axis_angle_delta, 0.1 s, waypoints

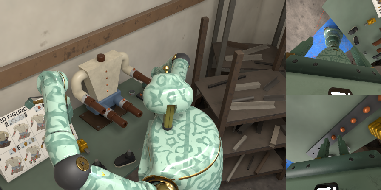R 147 -723 49, 0 0 -100, 43 -90 0, 25. L 403 83 512, 0 0 -100, 0 -100 0, 110. Base. Camera 29 788 1268, 11 -78 -61, -99 -15 2

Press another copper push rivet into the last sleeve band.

right position: -0.1 0.0 -1.3; rotation: -0.95 -0.10 -0.31 0.1
left position: 0.1 0.0 0.0
base: 0.0 0.0 0.0
